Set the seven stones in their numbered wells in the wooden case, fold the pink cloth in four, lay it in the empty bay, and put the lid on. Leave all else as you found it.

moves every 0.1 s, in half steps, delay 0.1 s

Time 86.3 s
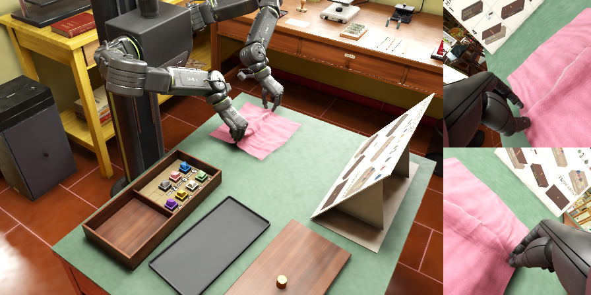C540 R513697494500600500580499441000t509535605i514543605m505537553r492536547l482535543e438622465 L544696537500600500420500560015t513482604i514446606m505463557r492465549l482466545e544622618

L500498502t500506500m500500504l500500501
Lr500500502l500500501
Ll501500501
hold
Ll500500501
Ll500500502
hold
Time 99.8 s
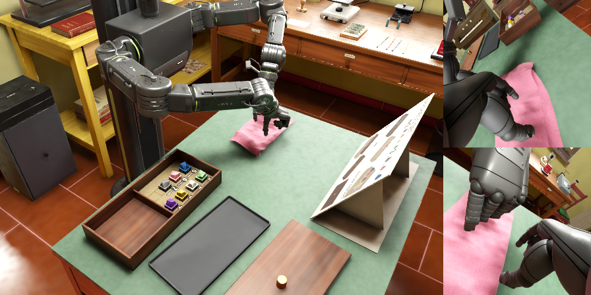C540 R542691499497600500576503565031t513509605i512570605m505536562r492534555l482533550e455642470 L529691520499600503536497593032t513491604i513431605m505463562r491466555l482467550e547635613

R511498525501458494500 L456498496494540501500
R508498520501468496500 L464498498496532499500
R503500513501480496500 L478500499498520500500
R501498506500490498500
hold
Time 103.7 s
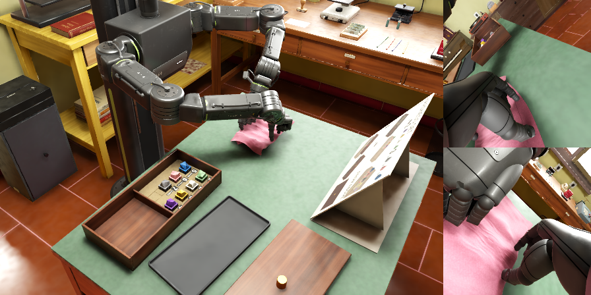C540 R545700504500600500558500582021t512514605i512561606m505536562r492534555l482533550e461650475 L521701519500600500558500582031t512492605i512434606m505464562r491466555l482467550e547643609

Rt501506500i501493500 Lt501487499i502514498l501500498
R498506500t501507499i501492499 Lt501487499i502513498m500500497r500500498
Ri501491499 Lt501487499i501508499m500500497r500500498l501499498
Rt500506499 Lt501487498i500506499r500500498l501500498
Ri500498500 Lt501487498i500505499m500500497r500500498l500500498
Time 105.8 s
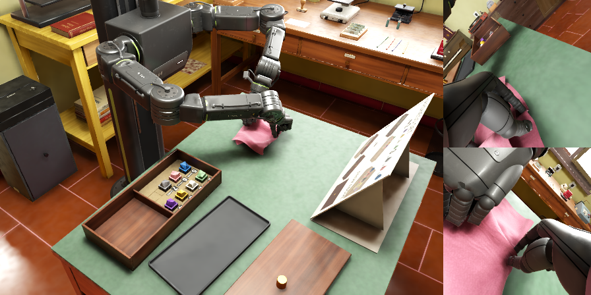C540 R545700504501600500558499582000t512535604i512555606m505536562r492534555l482533550e461650475 L521701520500600500558500582010t513484604i515460605m505464562r492466555l482467550e547643609

Rt500505500 Lt501488499i501506498m500500499r500500499l500500499
Rt500504498i501492498l500500499 Lt501483497i502511495m500500497r500500497l500500498
Rt501508497i502488497m500500498r500500498l500500498 Lt501482497i502511495
Rt502513495i503484495m500500497l501500498 L497504497t501484496i501508496m500500497l501500498
Rt501511496m500500497r500500497l501500498 Lm500500497r500500498l501500498
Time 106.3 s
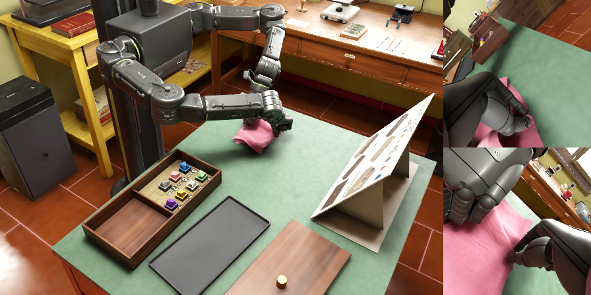C540 R546700504501600500558499582000t513540604i513553605m505536562r492534555l482533549e461651475 L522701520500600501558499582001t513478604i516467602m505463560r492466553l482467548e547643609

Rm500500497l501500498 Lr500500498
Rm500500497r500500498 Lm500500497r500500498l500500498
Rr500500498l500500498 Lt501486497r500500498l500500498
R496502499m500500497r500500498l500500498 L496500499m500500497r500500498
R496500499r500500498 L496498499r500500498l500499498
Rm500500497r500500498l500501498 Lt501485496r500499498
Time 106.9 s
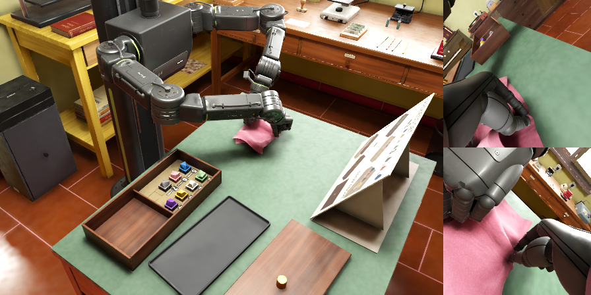C540 R546700504501600500558499582000t513540604i513552605m505537557r492534551l482533546e461651475 L522701520500600501558499582000t513478604i516467602m505463555r492466550l482467545e547643609

R498498500r500501498 L498496500m500499499
R496490501m500500498l500501498 L498490500m500499499l500499499
R495482503m500501498r500501499 L498482500r500499499
R493476503r500501499l500501499 L500474500
R495474505 L500472500
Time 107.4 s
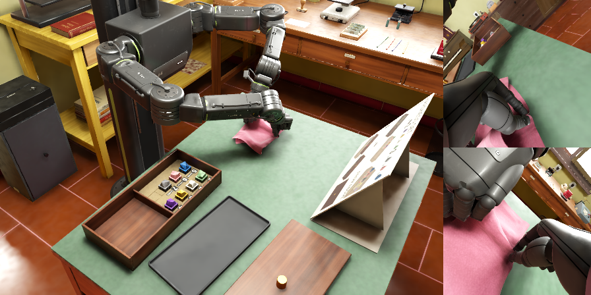C540 R545700504500600500558500582000t513540604i514552605m506537554r492534548l482534543e460650475 L521700520500600500558500582000t513477604i516466602m505462553r492465548l482465543e547642609

R495480503 Lr499499499
Rr499501499 L498488500
hold
hold
hold
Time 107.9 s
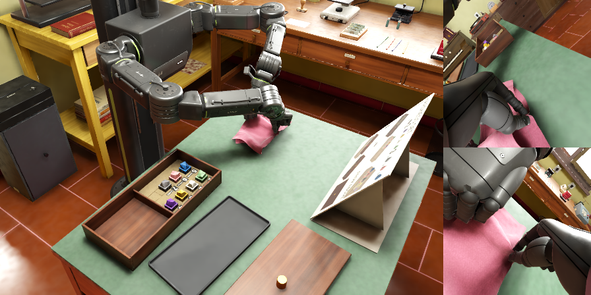C540 R545696505500600500558500582000t513540604i514552605m505538553r491536547l482535543e460648474 L522696519500600500558500582000t513477604i516466602m505462553r491464547l482465543e547641609

R498478502 L498478502
R498454502 L498454502
R498418500 L500418502e497464503
R496388499 L500390502e495448505
R496368499 L500368502e491438502
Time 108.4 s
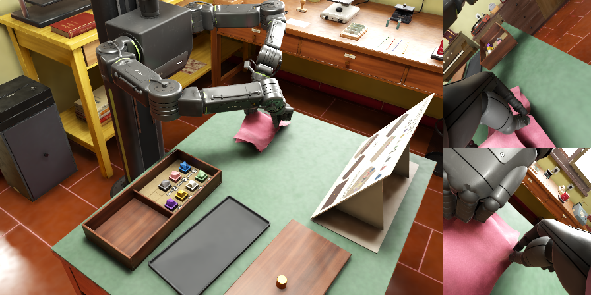C540 R545686504500600500558500582000t513540604i514552605m505538553r491536547l482535543e460644474 L522686520500600500558500582000t513477604i516466602m505462553r491464547l482465543e547636610

R496358499 L500358500e489438502
R496358499 L498358502e487440495
R496360499e509422525 L498362502e485444493
R496380499e508426527 L498382502e485452493
R496406501e507438524 L498406502
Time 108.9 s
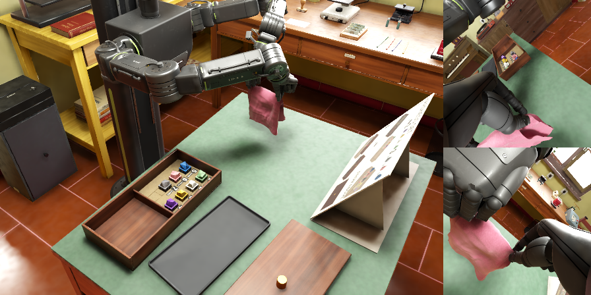C540 R545662504500600500557500582000t513540604i514552605m505538553r491536547l482535543e460633476 L522661520500600500558500582000t513477604i516466602m505462553r491464547l482465543e545626611

R496442501 L498442502
R498470502
L498490500
hold
hold
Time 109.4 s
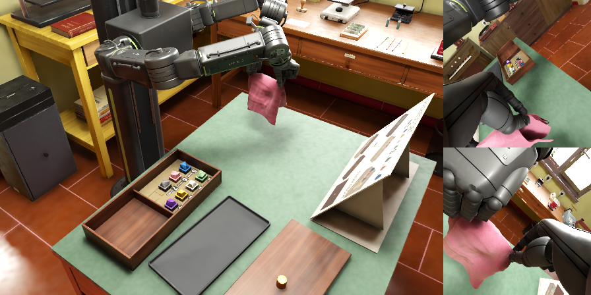C540 R544652504500600500558500582000t513540604i514552605m505538553r491536547l482535543e461624479 L522652520500600500558500582000t513477604i516466602m505462553r491464547l482465543e543621610

L498498502
hold
hold
hold
hold
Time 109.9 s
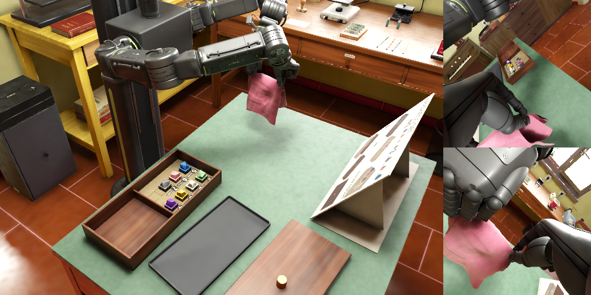C540 R544652504500600500558500582000t513540604i514552605m505538553r491536547l482535543e461624479 L522652520500600500558500582000t513477604i516466602m505462553r491464547l482465543e543621610

hold
hold
hold
hold
hold
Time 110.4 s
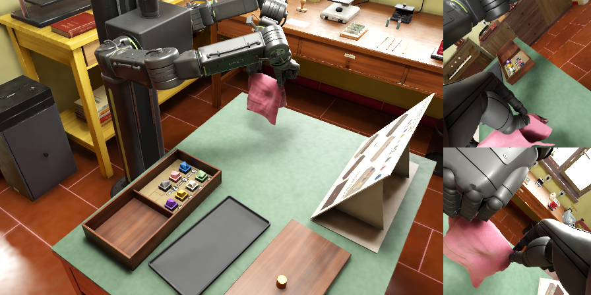C540 R544652504500600500558500582000t513540604i514552605m505538553r491536547l482535543e461624479 L522652520500600500558500582000t513477604i516466602m505462553r491464547l482465543e543621610

hold
hold
hold
hold
hold
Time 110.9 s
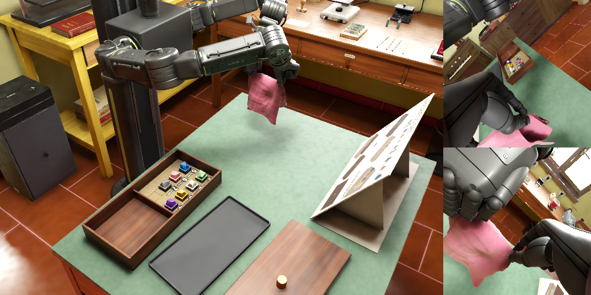C540 R544652504500600500558500582000t513540604i514552605m505538553r491536547l482535543e461624479 L522652520500600500558500582000t513477604i516466602m505462553r491464547l482465543e543621610

hold
hold
hold
hold
hold
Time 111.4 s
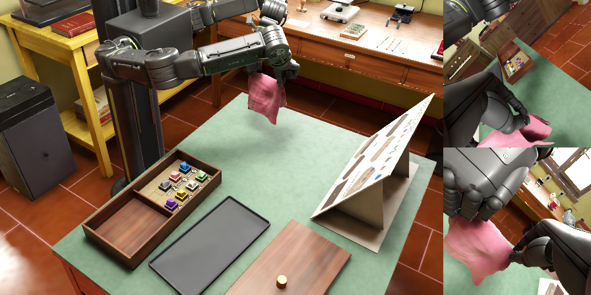C540 R544652504500600500558500582000t513540604i514552605m505538553r491536547l482535543e461624479 L522652520500600500558500582000t513477604i516466602m505462553r491464547l482465543e543621610

hold
hold
hold
hold
B500499500
B500494500
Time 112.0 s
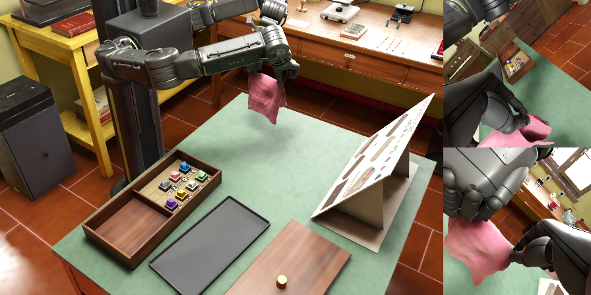C540 R544652504500600500558500582000t513540604i514552605m505538553r491536547l482535543e461624479 L522652520500600500558500582000t513477604i516466602m505462553r491464547l482465543e543621610

B500486500
B500478501
R493498494500500500500 B500470500
B500463500
B500456500
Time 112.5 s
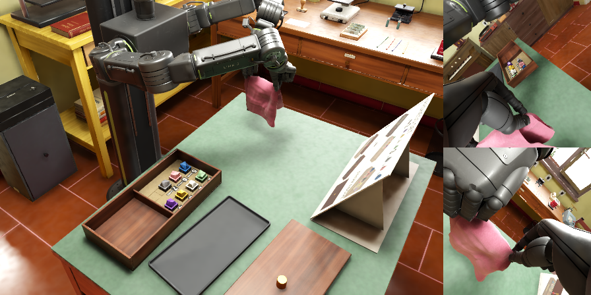C540 R540652498500600500557500582000t513540604i514552605m505538553r491536547l482535543e456624472 L518652513500600500558500582000t513477604i516466602m505462553r491464547l482465543e539621603

B500450500
B499444500
B499439500
B500434500
B500430500
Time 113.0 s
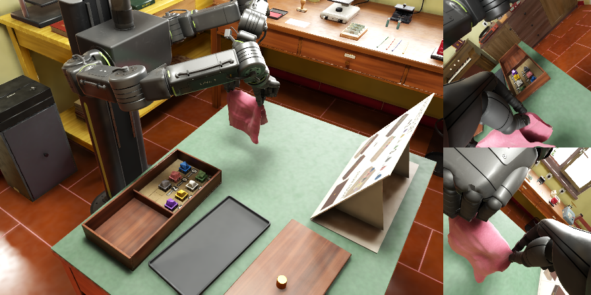C540 R523652473500600500557500582000t513540604i514552605m505538553r491536547l482535543e437624445 L500652489500600500558500582000t513477604i516466602m505462553r491464547l482465543e519621576

B500427500
R496500499 B500426500
B500424500
B499424500
B499424500
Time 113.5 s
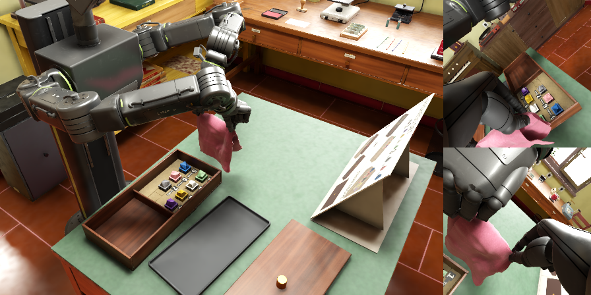C540 R503652445500600500557500582000t513540604i514552605m505538553r491536547l482535543e420624420 L481652461500600500558500582000t513477604i516466602m505462553r491464547l482465543e502621551

B500425500
B500427500
B500430500
B500434500
B500439500
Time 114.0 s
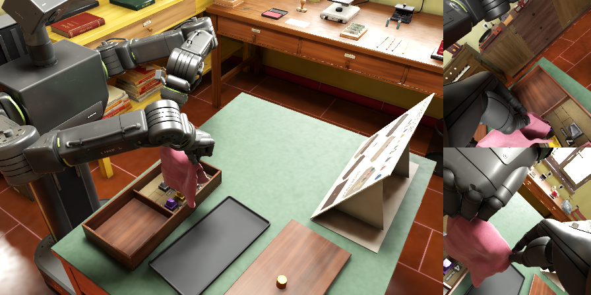C540 R481652414500600500557500582000t513540604i514552605m505538553r491536547l482535543e398624389 L459652430500600501558500582000t513477604i516466602m505462553r491464547l482465543e480621520

B499444500
B499450500
B500456501
B500463500
B500470500
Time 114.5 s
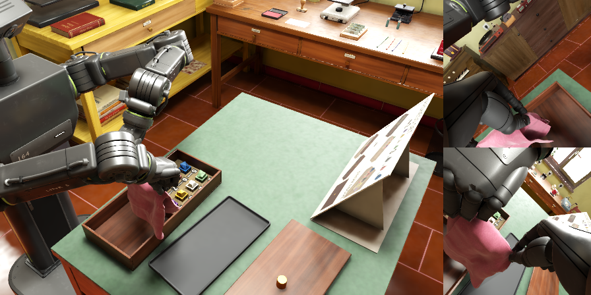C540 R465652391500600500557500582000t513540604i514552605m505538553r491536547l482535543e382624366 L442652407500600501558499582000t513477604i516466602m505462553r491464547l482465543e464621497

B500478500
B500486500
B500493500
hold
hold
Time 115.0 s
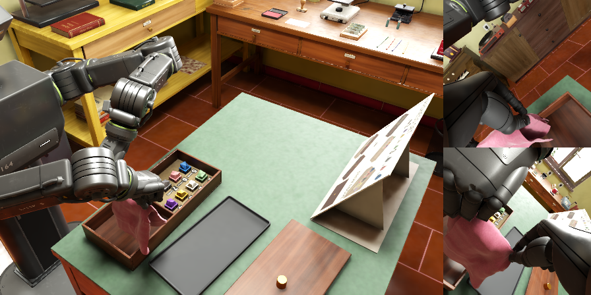C540 R459652383500600500557500582000t513540604i514552605m505538553r491536547l482535543e376624358 L437652398500600501558499582000t513477604i516466602m505462553r491464547l482465543e458621489

hold
hold
hold
hold
hold
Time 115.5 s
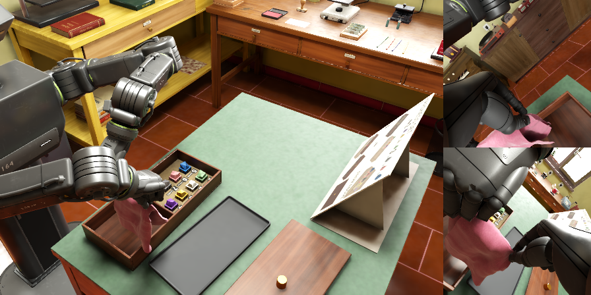C540 R459652383500600500557500582000t513540604i514552605m505538553r491536547l482535543e376624358 L437652399500600500558500582000t513477604i516466602m505462553r491464547l482465543e458621489

hold
hold
hold
hold
hold
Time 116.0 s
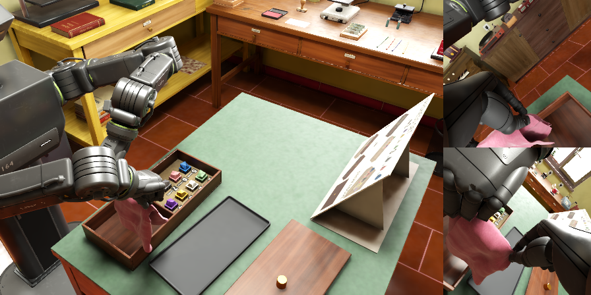C540 R459652383500600500557500582000t513540604i514552605m505538553r491536547l482535543e376624358 L437652399500600500558500582000t513477604i516466602m505462553r491464547l482465543e458621489

hold
hold
hold
hold
hold
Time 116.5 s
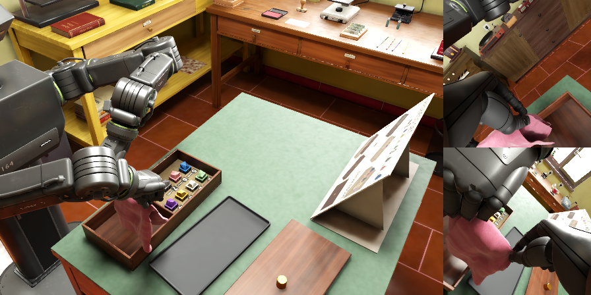C540 R459652383500600500557500582000t513540604i514552605m505538553r491536547l482535543e376624358 L437652399500600500558500582000t513477604i516466602m505462553r491464547l482465543e458621489

hold
hold
hold
hold
hold
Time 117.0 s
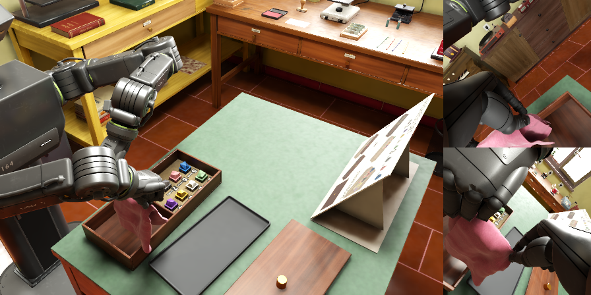C540 R459652383500600500557500582000t513540604i514552605m505538553r491536547l482535543e376624358 L437652399500600500558500582000t513477604i516466602m505462553r491464547l482465543e458621489

R478500491 L478500491
R455502480 L455504481
R422506464 L424506464
R398508452502502498500 L400508452498502500500e482482445
R383510445e389512429 L383510445e476478433
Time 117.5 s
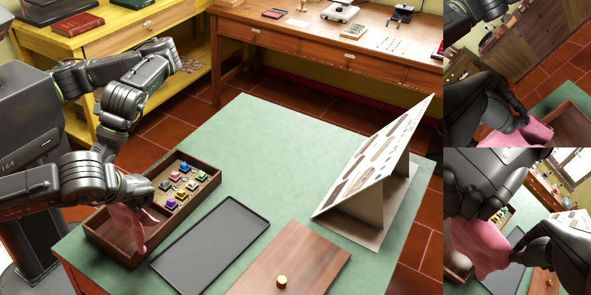C540 R453653380500600500557500582000t513540604i514552605m505538553r491536547l482535543e371625353 L430653396500600501558500582000t513477604i516466602m505462553r491464547l482465543e457620486

R380514442 L382514444e471478428
R393530449 L394534451498500502500e474490433
R415552460500502500500 L418554463e482504445
R451572483 L454574485496500501500e498522471
R486582507498500498500 L489580512495502503500e515532506
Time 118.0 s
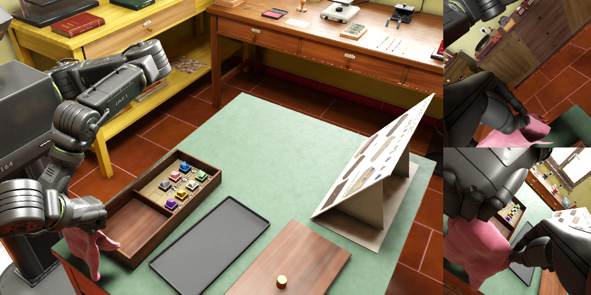C540 R431660369502600501559498581000t513540604i514552605m505538553r491536547l482535543e347630340 L409660385500600499558500581000t513476604i516466602m505462553r491464547l482465543e452617472

R519568541497500495500 L523566542493500503500e530536546
R542548567494500492500 L545548570491500504500e537538578
R554534584492500490500 L556532585489500504500e538538601
R558530589490500490500 L559532590487500503500
R556536589491498488500 L558536587487500501500
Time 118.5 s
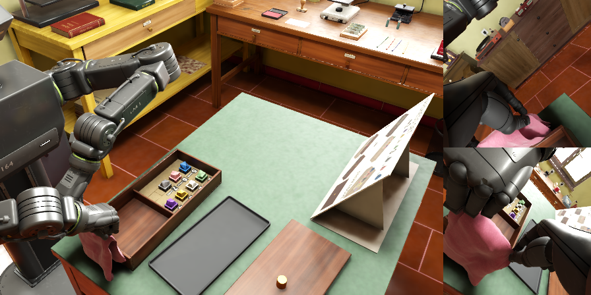C540 R439671380506600497559499581000t513540604i514552605m505538553r491536547l482535543e353632341 L416671396498600493558507581000t513477604i516466602m505462553r491464547l482465543e459624486

R554544584491500486500 L556544585487500501500
R553550582491500486500 L555548582487502503500
R553550582491500486500e562506533 L555552582487502503500
R551550581491500486500e565506538 L555552580489502504500
R551550580492500488500e564504541 L553552580489500502500
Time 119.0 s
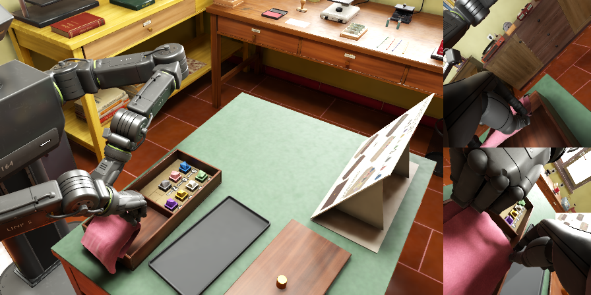C540 R449679394514599491558499581000t513540604i514552605m505538553r491536547l482535543e363633346 L427679411496599484559515580000t513477604i516466602m505462553r491464547l482465543e462634504

R550550577492500488500e567508546 L552550578491500502500
R547550572494500488500e565510548 L549550573491500502500
R533552553494500490500 L535552553
R518552531 L518552531496502501500
R499550504 L499550504
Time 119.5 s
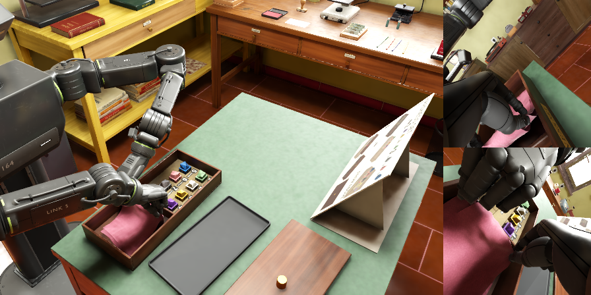C540 R459689408520597486558499581000t513540604i514552605m505538553r491536547l482535543e375634354 L437689424494597478558521578000t513477604i516466602m505462553r491464547l482465543e459644523

R489546487 L489546487
R488530483500500498500 L487532485
R490516490
hold
hold
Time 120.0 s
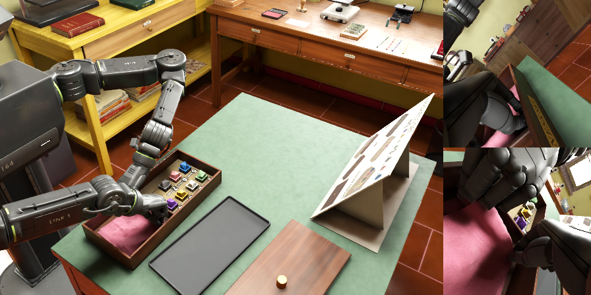C540 R458697407522597486558499581000t513540604i514552605m505538553r491536547l482535543e375638354 L436697423494597478559522578000t513476604i516466602m505462553r491464547l482465543e459647522

hold
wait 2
L496498499
R496498499 Le503490497
L497498497
hold
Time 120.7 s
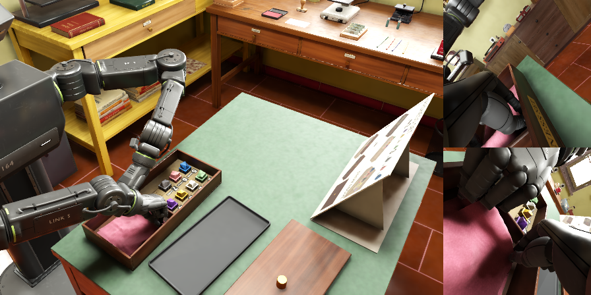C540 R458697407522597486558499581000t513540604i514552605m505538553r491536547l482535543e375638354 L435697423494597477559522578000t512476604i516466602m505462553r491464547l482465543e459647522

hold
hold
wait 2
R498500500t500508496i501488496 L496500501t502488497i501505497r500500501
Rt500498499i500494498m500499504r500500501l500500502 L498500502498498500500t502493499i499495501m500501504r500501503l500500501
R500500500t500488500i499501500m500498506r500499505l501499504 Lt501499500i497483503m500500505r501502507l501502505
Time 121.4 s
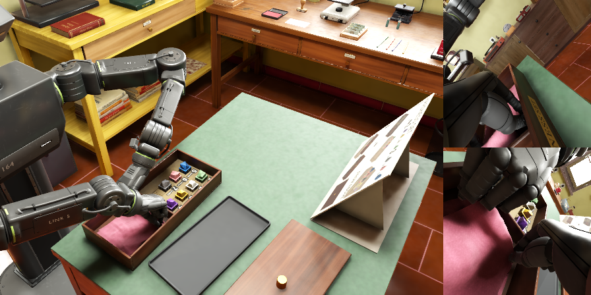C540 R458697407522597486558499581000t513540604i513551605m505538553r491536547l482535543e375638353 L435697423494597477559522578000t511475604i515465603m505462553r491464547l482465543e459646522

Rt500484500i500505500m500499505r500498508l501498506 Lt501502500i497480502m500502507r500501505l500501504
Rt500484500m500500503 Lt501504500i498481501m500500506l500501503
R498494502t500491500m500500502 L498496502i499491500m500500502r500500502l500500501
R499478504l500500501e505484505 L499484504m500500502l500500501
R501454506t500497500i500503500m500500502l500500501 L501468506i500501500m500500501r500500502l500500501
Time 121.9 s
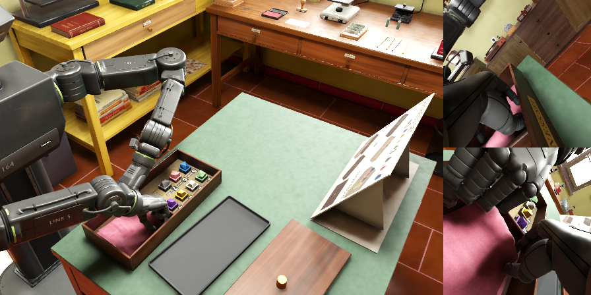C540 R458697407522597486558499581010t513523604i513555605m506536559r491534555l482533549e375639354 L436697423494597477558522578011t513477604i513443605m505463561r492466553l482467547e459646522

R498424502t500492500i500508500m500500502 L504442509l500500501
R493402494502504500500t500491500i500510500 L505422513502500500500r500500501l500500501
R485408484506516501500m500500502 L517412526504496499500l501500501
R481430475509528504500 L527414541508494500500
R475452466513538507500e465462484 L544426559513490499500
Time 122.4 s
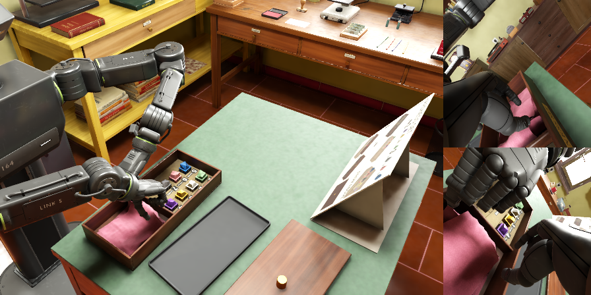C540 R457681405520597487563497577024t513514604i513566605m506536562r491534555l482533550e372630353 L438683427495597478557521579011t513477604i513444605m506464562r492466555l482467549e457641527

R472462461515542507500 L553438572515488499500l500500501
R467464456517544508500 L558444579517486498500
R466464453517544508500 L559448583517486498500
R464464451517544508500 L559448583517486498500
R464464451517544508500 L559450583517486498500
